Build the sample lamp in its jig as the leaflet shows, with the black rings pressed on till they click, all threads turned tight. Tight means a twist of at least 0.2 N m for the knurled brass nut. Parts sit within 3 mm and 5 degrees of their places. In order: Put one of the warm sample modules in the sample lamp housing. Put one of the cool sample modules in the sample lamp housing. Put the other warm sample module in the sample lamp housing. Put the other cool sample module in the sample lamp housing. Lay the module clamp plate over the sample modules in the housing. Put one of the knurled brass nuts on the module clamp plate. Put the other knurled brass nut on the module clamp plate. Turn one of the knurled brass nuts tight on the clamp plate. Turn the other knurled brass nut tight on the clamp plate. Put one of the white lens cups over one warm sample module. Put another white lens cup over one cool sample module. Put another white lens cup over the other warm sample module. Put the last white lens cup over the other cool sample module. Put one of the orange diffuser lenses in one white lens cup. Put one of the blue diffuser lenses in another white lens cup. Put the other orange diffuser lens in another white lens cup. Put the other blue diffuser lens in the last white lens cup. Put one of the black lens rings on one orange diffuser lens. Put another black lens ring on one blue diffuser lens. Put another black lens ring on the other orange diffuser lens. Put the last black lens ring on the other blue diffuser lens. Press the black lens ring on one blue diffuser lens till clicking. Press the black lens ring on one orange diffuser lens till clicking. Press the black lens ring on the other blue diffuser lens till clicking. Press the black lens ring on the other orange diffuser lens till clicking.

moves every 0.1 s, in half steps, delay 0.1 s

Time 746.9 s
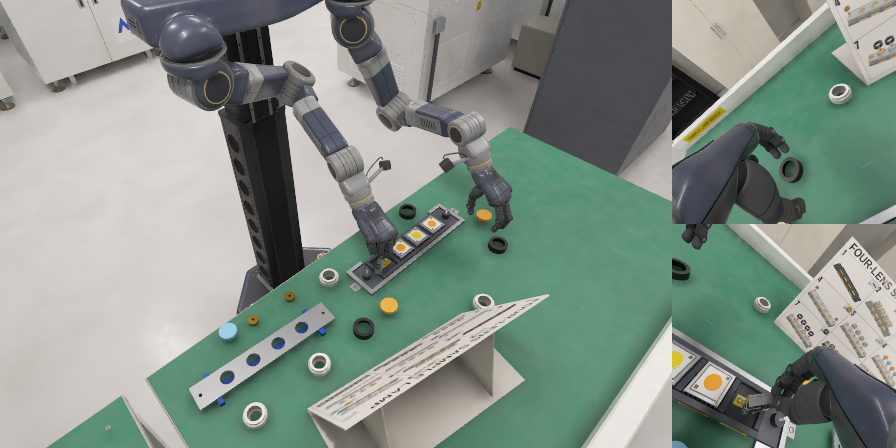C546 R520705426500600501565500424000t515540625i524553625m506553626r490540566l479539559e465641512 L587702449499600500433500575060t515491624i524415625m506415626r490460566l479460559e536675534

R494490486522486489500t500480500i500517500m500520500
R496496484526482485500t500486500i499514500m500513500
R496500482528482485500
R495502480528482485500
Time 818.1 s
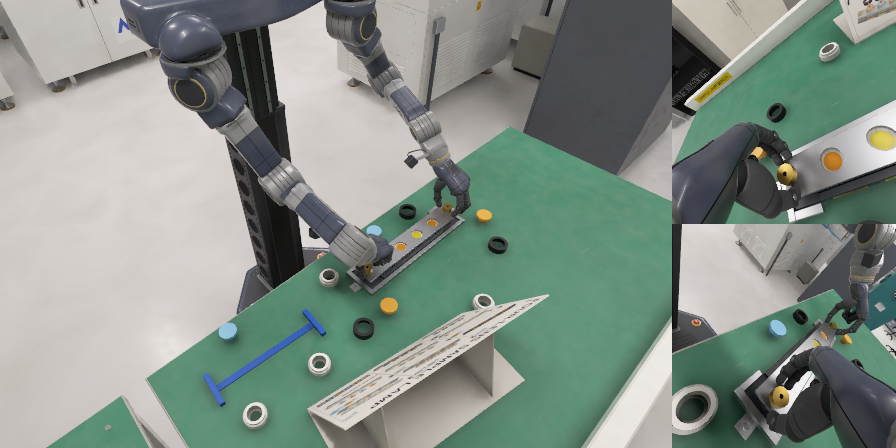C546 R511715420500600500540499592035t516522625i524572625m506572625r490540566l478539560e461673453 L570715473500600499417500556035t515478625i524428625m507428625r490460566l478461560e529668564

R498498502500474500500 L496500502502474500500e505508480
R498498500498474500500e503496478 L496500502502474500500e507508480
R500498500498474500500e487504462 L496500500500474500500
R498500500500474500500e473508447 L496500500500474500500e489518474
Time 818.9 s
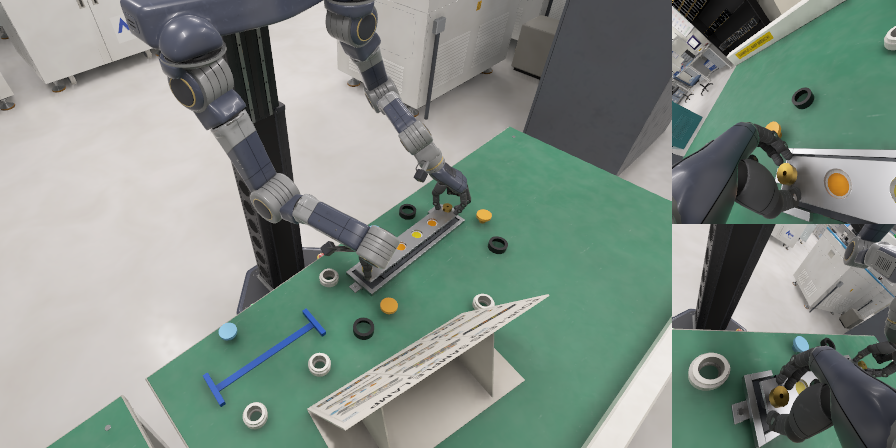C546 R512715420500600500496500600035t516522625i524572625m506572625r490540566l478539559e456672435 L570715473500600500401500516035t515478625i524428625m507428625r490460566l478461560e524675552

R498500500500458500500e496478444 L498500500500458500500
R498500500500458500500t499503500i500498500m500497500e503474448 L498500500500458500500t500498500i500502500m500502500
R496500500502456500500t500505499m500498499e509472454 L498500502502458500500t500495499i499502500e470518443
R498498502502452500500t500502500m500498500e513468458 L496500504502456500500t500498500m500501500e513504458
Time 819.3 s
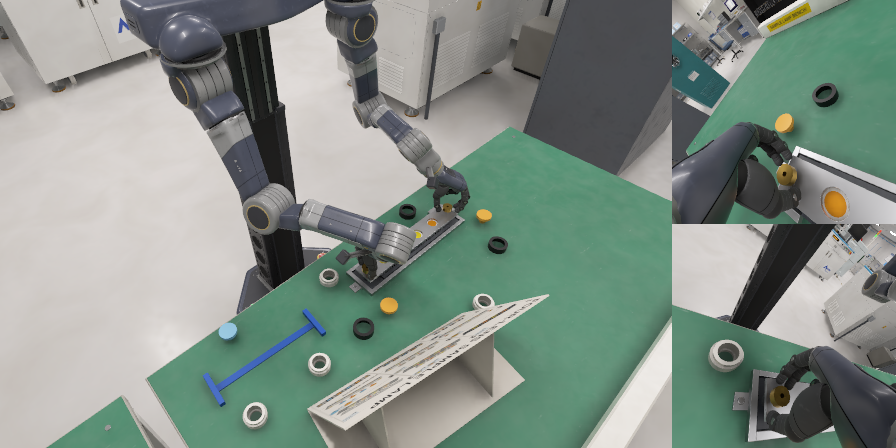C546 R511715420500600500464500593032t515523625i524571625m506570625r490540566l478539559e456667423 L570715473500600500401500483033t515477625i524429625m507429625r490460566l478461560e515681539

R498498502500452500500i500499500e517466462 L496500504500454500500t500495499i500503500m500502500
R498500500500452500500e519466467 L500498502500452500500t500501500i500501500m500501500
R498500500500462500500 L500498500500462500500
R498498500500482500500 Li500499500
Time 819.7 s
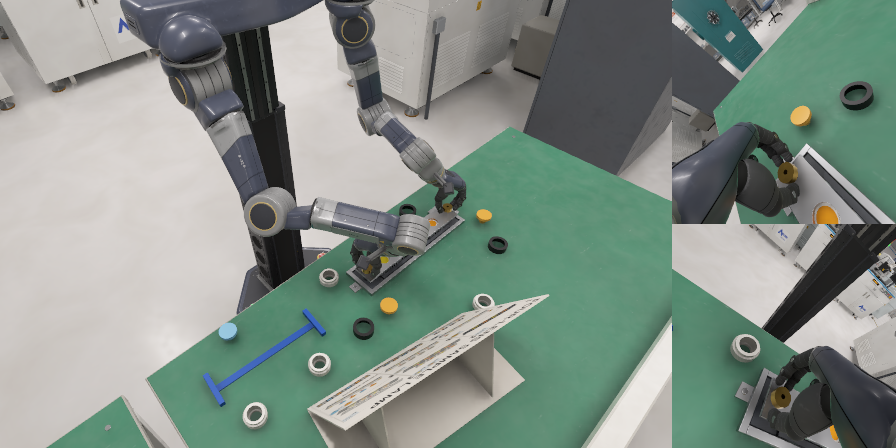C546 R511715420500600500433500574030t515524625i524569625m506569625r490540566l478539559e459661417 L570715473500600500413500451028t515474624i524432625m506430625r490460566l478461560e525679533

Re504494494
L496498500
Rt500506500i500495500m500495500 Lt500496500i500505500m500504500
hold
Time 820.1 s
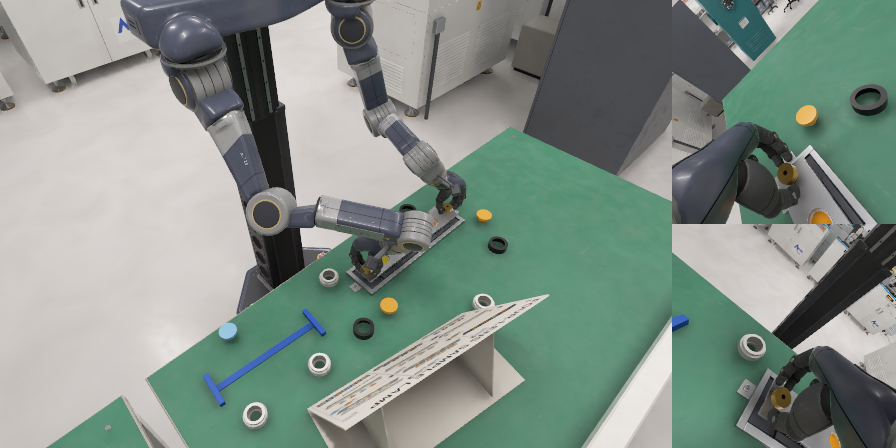C546 R511715420500600500430500571030t515524625i524569625m506569625r490540566l478539559e460660416 L570715473500600500415500447030t515476624i524431625m506430625r490460566l478461560e525679533

Rt500506500i500495500m500495500 Lt500496500i500505500m500505500
Rt500500499i500495500m500494500 Lt500496500i500505500m500505500
Ri500495500m500499499 Lt500501500i500505500m500505500
Rt500505499i500499500m500497499 Lt500497499i500502499m500501499
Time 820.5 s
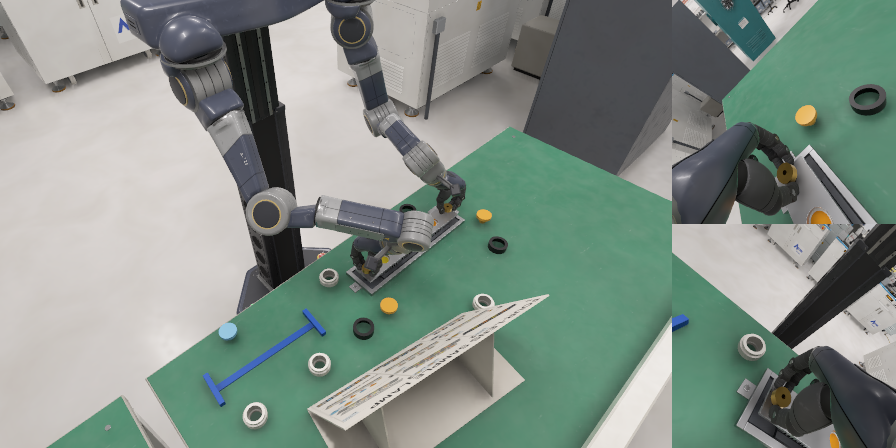C546 R511715420500600500430500571021t515528625i524563626m507564626r490540566l478539559e460660416 L570715473500600500415500447021t515472624i524437626m507436626r490460566l478461560e525679533

Rt501515496i499497498m499495497r500500498l501501498 Lt501488497i499505498m499504498r500500498l501499498
Rt501519495i499494497m499492497r500500497 Lt502480494i498508497m499507496r500500497
R498498502500508500500t501516496r500500497l501500497 L496498502500508498500t502479493i498510497m499509496l501500497
R498498502500524498500r500500497l501500497 L498498502500522498500m500510496r500500497l501500498
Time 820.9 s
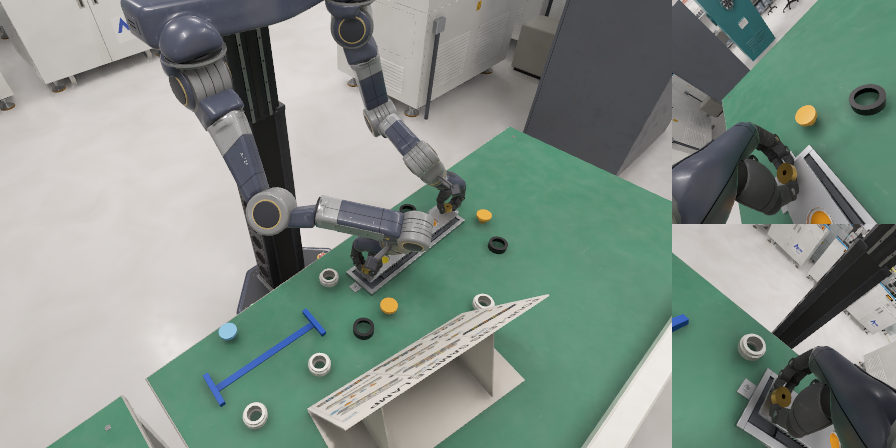C546 R511715420500600500431500572018t515531624i524563625m506565625r490540564l479540558e459660416 L570715473500600500414500448018t516470624i523437625m506436625r490460564l479460558e524680533

R498498502500536498500r500500497 L498498502500536500500t501481494i499511496r500500497l500500498
R498498504500546500500m500491497r500500497l500500498 L498500502498546500500r500500497l500500498e402516507
R500498502500550500500r500500497l500500498 L498500500498550500500t500481494r500500497l500500498
R498498502500550500500t501518494i498492498m500490496l500500498 L496498500500552500500e336500443
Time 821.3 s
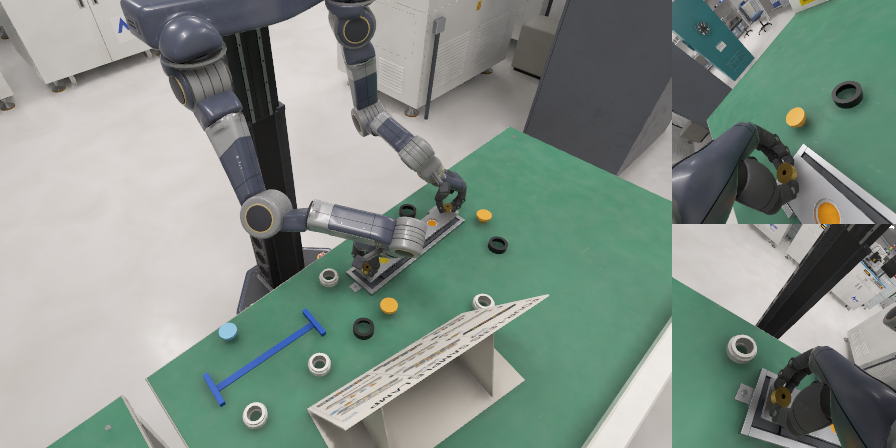C546 R511715420500600500455500589018t516531624i524563625m506564626r490540560l479539555e454664417 L570715473499600500403499475017t516470624i524438625m506437625r490460561l479460555e503682533

R498498502500560500500t501520493i498491497r500501498l500501498 L498498500500562498500i498510497r500499497l500499498
R500498502500574498500t500516495i499493498m500491496r500501498l500501498 L496498502500576498500
R500498502500584498500t500515495 L498498502500584498500
R500498502500586500500t500516495r499501499l500501499 L498500502498588498500r500499498l500499498
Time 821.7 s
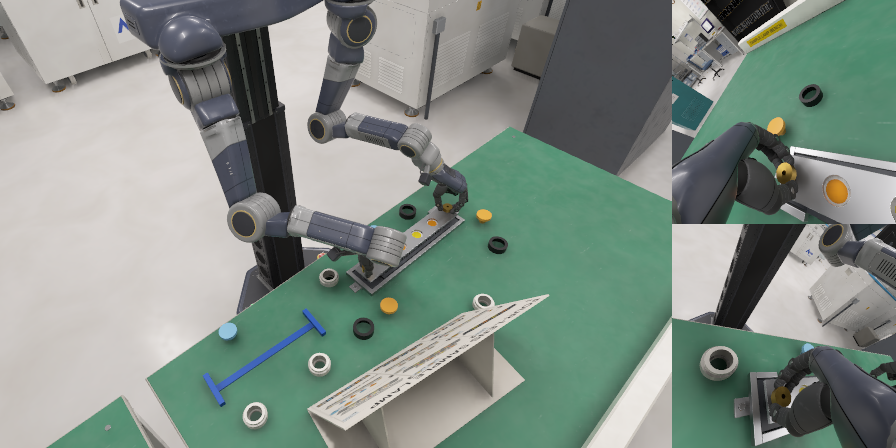C546 R511715420500600500504500600018t516531624i524563625m507564625r490541557l479540552e443672424 L570715473499600501403499526017t515470624i524438625m506436625r490459558l478460553e483680526

R500498502500588500500t500517495 L498500502498590498500
R500498502500592500500t500516495m499491497r500501499l500501499 L500500502500594500500
R502498502500596500500t501518494m499490496r500502499 L500498502500598500500r499498499
R502498502500596500500t501520493i498491497 L500498502498598500500
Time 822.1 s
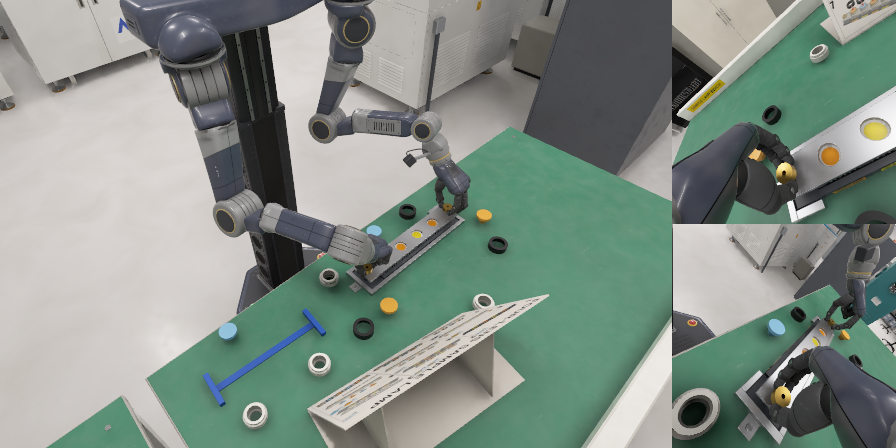C546 R511715420500600500567500574018t515531624i524563625m507564626r490542556l478541551e432680439 L570715473500600501443499582017t515470624i524438625m506436625r490458556l478459551e492682529

R502498500500596500500t502521492m499489495 L500500500498598500500
R500498500498596500500t502521493 L500498500500600500500e613498529
R500498500498596500500 L500498500500600500500
R500498500500594500500 L498500502500596502500
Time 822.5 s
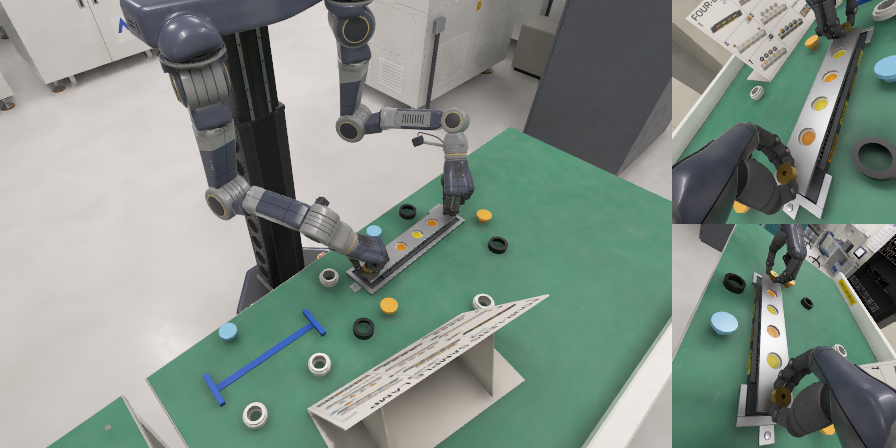C546 R511715420499600500600501509017t516531624i524562625m506564625r490543556l478542551e423683457 L570715473501600500515500599017t515470624i524438625m506437625r490457556l478459551e515681534

R500498500500592498500 L498498500500594500500
R498498500498588498500 L498498500500590500500
R498498500500586500500 L498498500500586500500
R498498500500586500500 L498498500502586500500e586456484
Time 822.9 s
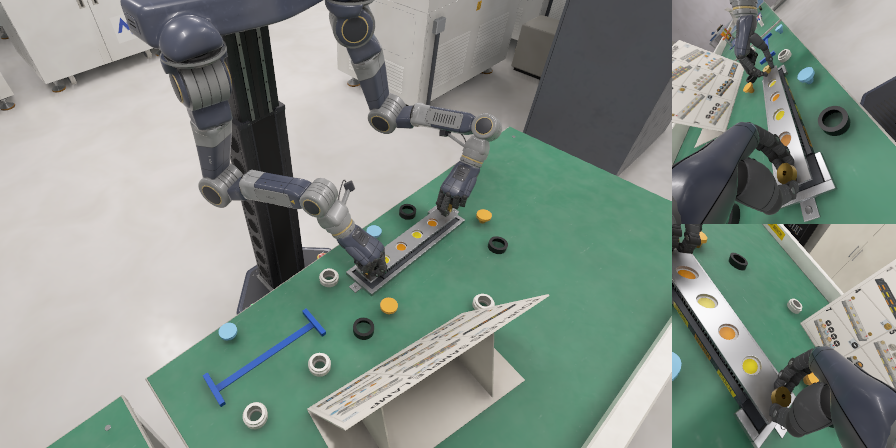C546 R511715420500600500583500444017t516531624i524562625m506564625r490543556l478542551e419682462 L570715473500600499575500566018t515470624i524438625m506437625r490457556l478459551e536675534

R498498498500588500500 L496498500502588500500
R498498498500592500500 L496498498500592500500e575450470
R496498498500594500500 L496498498500596500500e583436474
R496498498500596502500 L496498498500598500500e585422474
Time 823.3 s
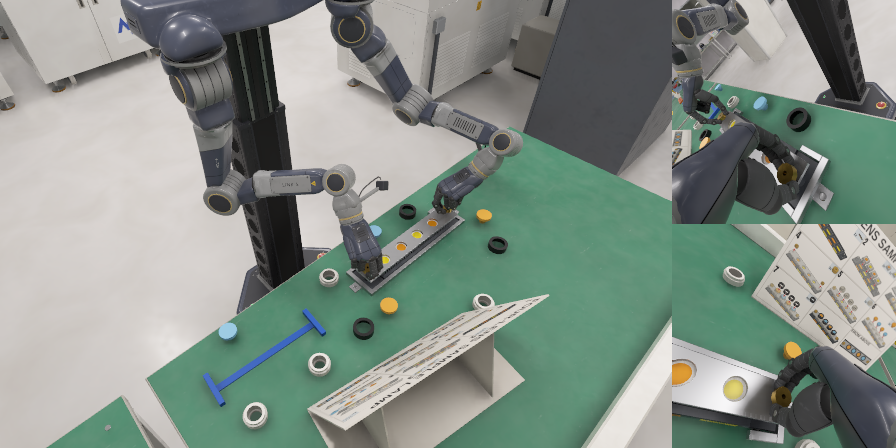C546 R512715420501600500529500404017t515531624i524562625m506564625r490543556l478542551e428682450 L570715473500600499600500503018t516471624i524438625m506437625r490457556l478459551e554663529

R496498498500598502500 L496498500500598500500e577414466
R496498500500574502500 L496498500502572500500e553432469
R496498500502534502500 L496498500502532500500
hold
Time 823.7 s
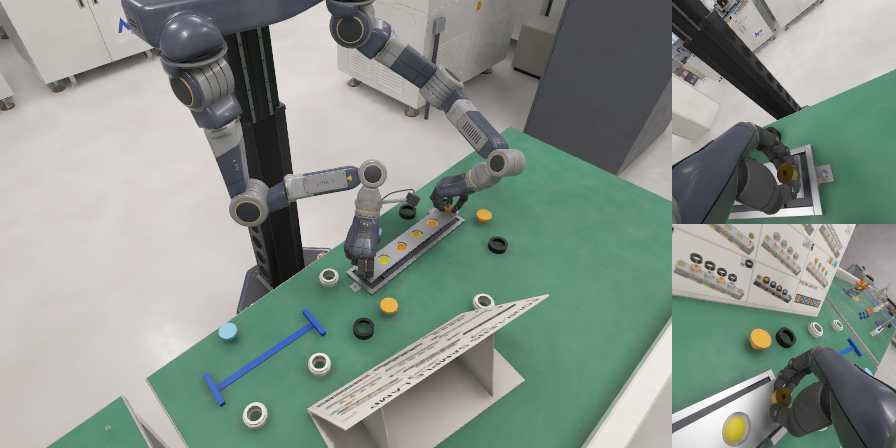C546 R512715420500600499470499405017t515531624i524562625m506565625r490543556l478542551e443679442 L570715473500600500584500446018t517470624i524438625m506437625r490457556l478459551e565650524

Rt501514496i499494498m500492497
Lt499481494i498509497m500508497
Rt500507498i499497499m500496498 Lt499491498i499504499m500504499
Rt500501500i499500500m499500500 Lt500501500i501500500m499500500
Rt500499500i500501500m500501500 Lt500502500i500499500m500499500
Rt500498500i500503500m500503500 Lt500502500i500497500m500497500
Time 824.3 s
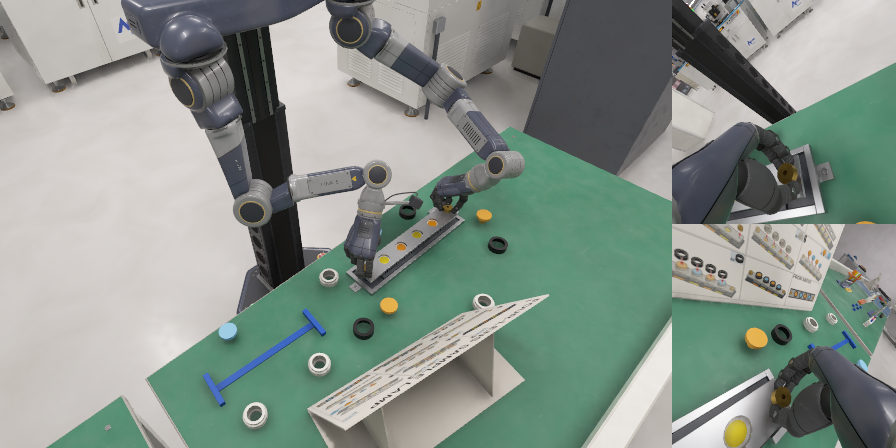C546 R512715420500600500469500405021t515529625i524564625m506566626r490543556l478542551e443679442 L570715473499600500584500445021t517473624i524437625m506436625r490457556l478459551e565650524

Rt500497500i500504500m500504500 Lt500503500i499496500m500496500
R496498500t500497500
Lt500502500i500498500
Rt500498500i500501500r500498504l500499504 Lt499501500i500498500r500502502l500501502
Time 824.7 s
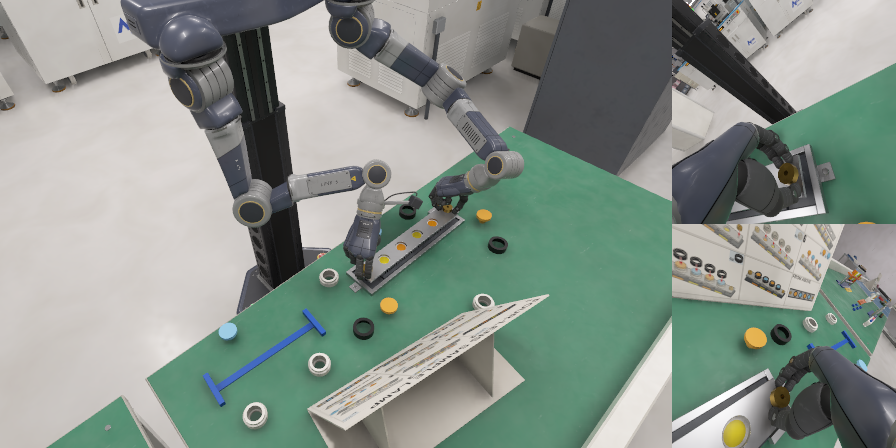C546 R511715420500600500469500405028t515526625i524568625m506570626r490543556l478542551e443679442 L570715473500600500584500445027t517475624i524433625m506432625r490457556l478459551e565650524

Ri500501500r500499504l500499503 Lm500499500r500501504l500501503
Rm500499500r500498507l501498505 Lt499500500r500502507l501503504
R498500500500490498500t500497500i500503500m500502500l500500503 L498498502500490500500t499503500i500497500m500496500l501501505e502496504
R498500498500474498500t500497500i500503500r500499505l500500503 L498498500500476500500i500497500r500500503e506492512
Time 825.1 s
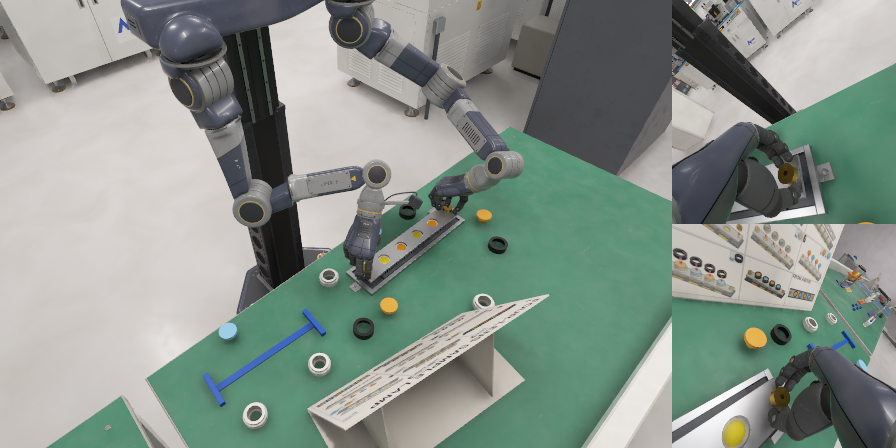C546 R512715420500600500472500404030t515524625i524569625m506570626r490540563l478540556e442679442 L570715473499600500585501448030t516476624i524431625m506431625r490459562l478461555e565650524

R496498498500450500500r500500502l500500502 L498498500500450498500r500500502l500499503
R496498500500424500500r500500502 L498498500500422498500r500501503l500500502e485520550
R496498500500408500500l500500501 L498498500500406500500
R496498502498404498500l500500501 L498498502500404500500r500500502l501500501
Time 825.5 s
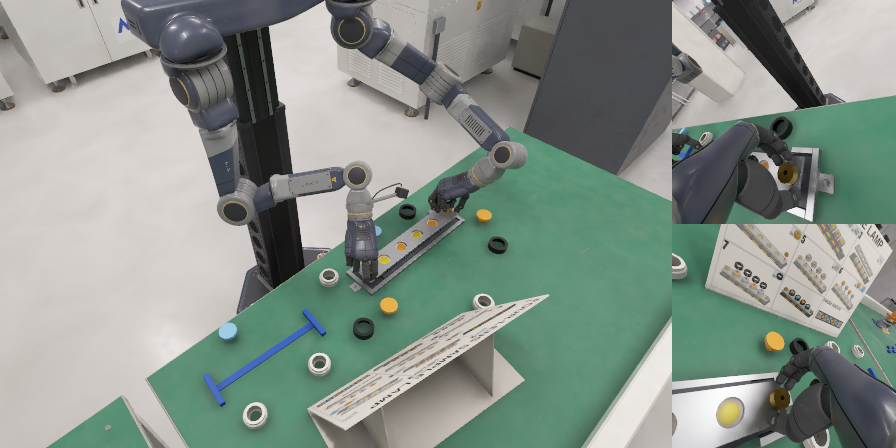C546 R511715420499600501524501403034t515522625i524571625m506572626r490540566l478540558e428682450 L570715473500600500600500499035t515478624i524429625m506428625r490460565l478461559e562654535

R498498502498406498500 L498498502498406500500l501500501e450540569
R498498498498412498500 L498498500498410500500
R498500496500416498500l501500501 L498500500500414500500e425552548
R498500498500416498500 L498500500500416500500
